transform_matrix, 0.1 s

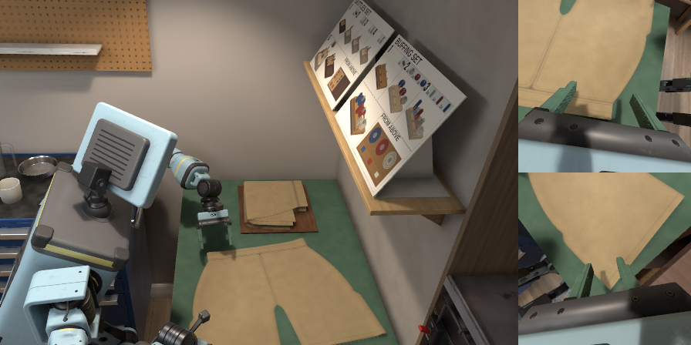R 387 -265 72, 31 45 -84, 81 -59 -1, 42. L 475 150 85, 5 -66 -75, -100 -5 -2, 96. Base. Camera 365 -1084 1241, 17 81 -56, 98 -18 4
right matrix: 0.496 0.810 0.313 0.387 0.676 -0.586 0.447 -0.265 0.545 -0.010 -0.838 0.072; gripper: 0.042
left matrix: 0.027 -0.998 0.049 0.475 -0.746 -0.053 -0.664 0.150 0.666 -0.019 -0.746 0.085; gripper: 0.096
base: 0.000 0.000 0.000

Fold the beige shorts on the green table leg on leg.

right matrix: 0.496 0.811 0.312 0.387 0.676 -0.586 0.447 -0.265 0.545 -0.010 -0.838 0.061
left matrix: 0.028 -0.998 0.050 0.475 -0.746 -0.054 -0.664 0.150 0.666 -0.019 -0.746 0.072; gripper: 0.056
